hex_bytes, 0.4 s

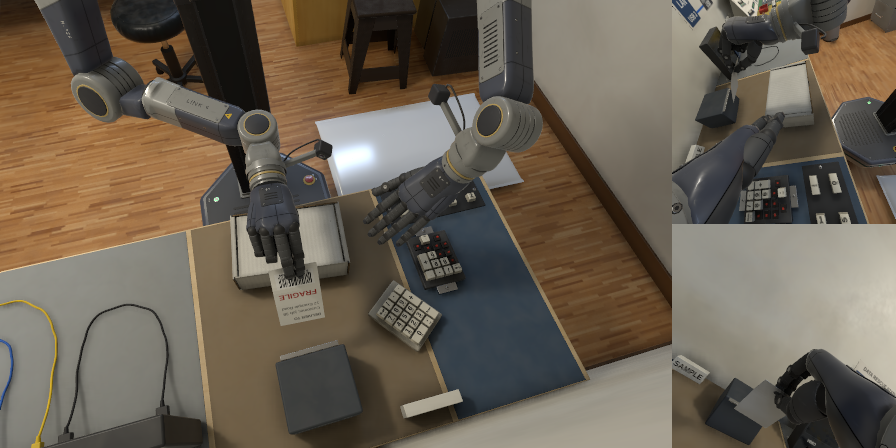R -57 593 233, 16 68 -71, 15 -73 -66, 0, tips 15 42 123, 22 52 125, 6 52 124, -10 41 60, -22 40 54. L 153 633 394, 8 94 34, 81 -26 53, 28, tips 56 -104 74, 27 -144 96, 4 -150 106, -18 -145 97, -40 -123 85. Base. Camera 768, 1 88 47, 100 -2 0

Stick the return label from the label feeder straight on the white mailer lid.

7FA53C5427947B785AFFF8098367DA7FC7DD7EA7F87E17F380180A7EF800800800800800800800800800B53800800800800800800800800800800800800800800800800800800
